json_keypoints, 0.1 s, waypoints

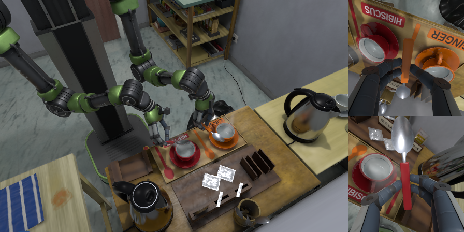R 506 128 142, 75 -6 -66, 35 -80 48, 11, tips 0 -14 145, 12 14 146, -12 14 146. L 519 316 122, 32 -18 -93, -8 97 -21, 11, tips 0 14 145, 12 -14 147, -12 -14 146. Base. Camera 895 -50 865, -52 30 -80, 53 85 -3
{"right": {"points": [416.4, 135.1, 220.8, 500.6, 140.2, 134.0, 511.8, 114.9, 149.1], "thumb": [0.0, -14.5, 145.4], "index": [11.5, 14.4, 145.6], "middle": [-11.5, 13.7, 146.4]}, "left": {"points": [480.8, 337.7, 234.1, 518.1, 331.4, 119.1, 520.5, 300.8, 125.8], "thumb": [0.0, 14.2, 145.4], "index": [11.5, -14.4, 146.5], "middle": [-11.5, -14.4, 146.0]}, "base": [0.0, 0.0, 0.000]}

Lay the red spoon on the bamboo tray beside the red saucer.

{"right": {"points": [444.3, 127.2, 231.4, 497.6, 125.4, 123.4, 501.2, 106.1, 127.4], "thumb": [0.0, -0.1, 139.3], "index": [11.5, 2.2, 140.3], "middle": [-11.5, -1.8, 139.7]}, "left": {"points": [497.8, 315.2, 204.6, 515.0, 319.1, 85.5, 512.9, 299.2, 86.2], "thumb": [0.0, -1.3, 138.4], "index": [11.5, -0.7, 141.7], "middle": [-11.5, -1.2, 140.8]}, "base": [0.2, -0.1, 0.000]}
